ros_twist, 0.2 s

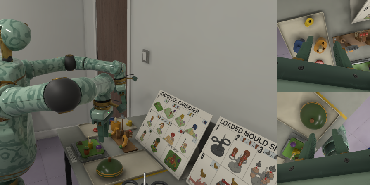R 410 -254 196, 0 1 -100, -57 -82 -1, 37. L 641 175 166, 17 -6 -98, -34 -94 0, 47. Base. Camera 194 -1164 654, 35 89 -29, 93 -37 1

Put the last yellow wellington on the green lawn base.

right_twist: {linear: {x: 0.000, y: 0.000, z: 0.000}, angular: {x: 0.00, y: 0.00, z: 0.00}}
right_gripper: {position: 0.037}
left_twist: {linear: {x: 0.091, y: 0.071, z: -0.102}, angular: {x: -0.06, y: -0.04, z: 1.63}}
left_gripper: {position: 0.047}
cmd_vel: {linear: {x: 0.000, y: 0.000}, angular: {z: 0.00}}
